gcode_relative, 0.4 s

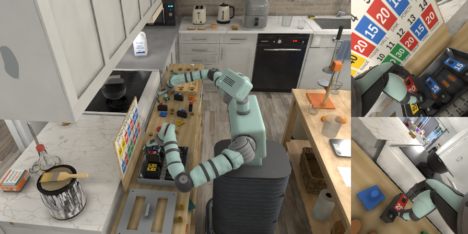R 575 -512 918, 0 0 -100, 100 -1 0, 36, tips 12 15 104, 17 64 105, 3 64 105. L 543 109 975, 1 2 -100, -100 3 0, 43, tips 13 -12 105, 17 -67 105, 4 -67 105. Base. Camera 269 1187 2012, 10 -80 -58, -99 -9 -4

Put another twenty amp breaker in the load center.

T1 G91 G1 X0.2 Y1.3 Z-0.5 A0.0 B0.0 C0.0 S36.3
T2 G91 G1 X0.1 Y0.9 Z0.1 A0.0 B0.0 C0.0 S28.2
